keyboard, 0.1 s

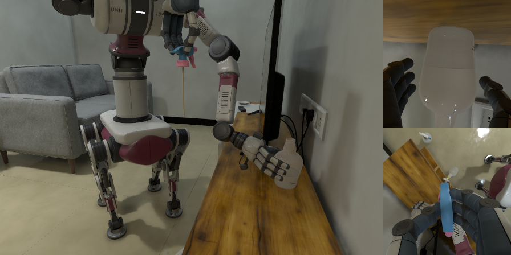R -25 -28 651, -1 100 1, -71 -2 70, 9, tips 0 -14 144, 23 12 146, 0 12 146, -23 12 146. L 305 329 693, 80 31 -51, 54 0 84, 104, tips 0 62 145, 23 -60 147, 0 -60 147, -23 -60 147. Camera 404, 0 28 96, 100 0 0

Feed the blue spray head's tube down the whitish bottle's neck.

R> x9 L> x9 middle 0 1 0
